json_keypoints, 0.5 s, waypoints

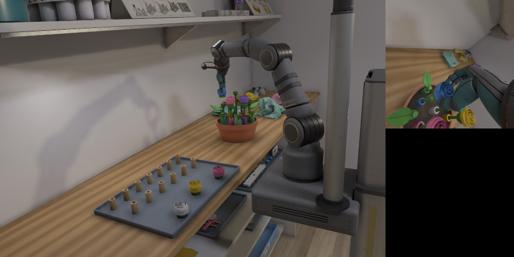R 497 -297 242, -1 0 -100, 37 -93 -1, 36, tips 13 14 104, 20 64 105, 5 63 105. Base. Camera -167 1029 524, 51 -81 -30, -85 -51 -8
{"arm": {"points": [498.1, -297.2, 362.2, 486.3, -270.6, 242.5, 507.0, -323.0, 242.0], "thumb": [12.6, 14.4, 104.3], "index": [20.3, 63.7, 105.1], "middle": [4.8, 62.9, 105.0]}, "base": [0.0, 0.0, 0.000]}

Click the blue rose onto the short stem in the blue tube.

{"arm": {"points": [497.5, -296.8, 356.1, 488.6, -277.0, 236.2, 504.2, -315.8, 235.9], "thumb": [14.9, 44.1, 95.4], "index": [18.2, 49.2, 102.1], "middle": [5.1, 49.5, 100.8]}, "base": [0.0, 0.1, 0.000]}
